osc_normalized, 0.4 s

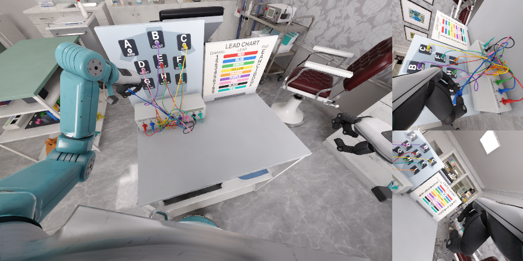R 418 -357 286, 59 3 -81, 77 27 58, 13, tips 18 27 107, 18 67 107, 7 43 74. L 526 332 276, 23 40 -89, -87 50 0, 2, tips 18 -34 106, 19 -57 108, 7 -46 63. Base. Head 9 52. Camera 128 11 597, 61 9 -79, 15 -99 0

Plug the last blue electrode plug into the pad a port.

[0.000, 0.000, 0.000, 0.000, 0.000, 0.000, 0.72, 0.000, 0.000, 0.000, 0.000, 0.000, 0.000, 0.000, 0.000, 0.000, 0.121, 0.024, 0.105, -0.010, 0.020, -0.208, 1.00, 0.000, 0.000, 0.000, 0.000, 0.000, 0.000, 0.000, 0.000, 0.000, 0.000, 0.000, 0.000, 0.000, 0.000]
